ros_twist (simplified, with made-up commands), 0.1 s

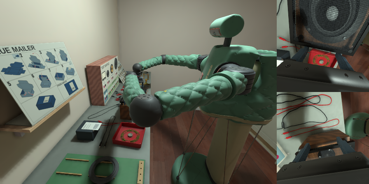R 671 -240 959, -1 -2 -100, -100 1 1, 88. L 673 78 960, 1 2 -100, -100 1 -1, 88. Base. Camera 496 952 1443, 13 -91 -40, -99 -14 1

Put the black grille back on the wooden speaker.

right_twist: {linear: {x: 0.000, y: 0.000, z: 0.000}, angular: {x: 0.00, y: 0.00, z: 0.00}}
right_gripper: {position: 0.088}
left_twist: {linear: {x: 0.000, y: 0.000, z: 0.000}, angular: {x: 0.00, y: 0.00, z: 0.00}}
left_gripper: {position: 0.088}
cmd_vel: {linear: {x: 0.000, y: 0.000}, angular: {z: 0.00}}
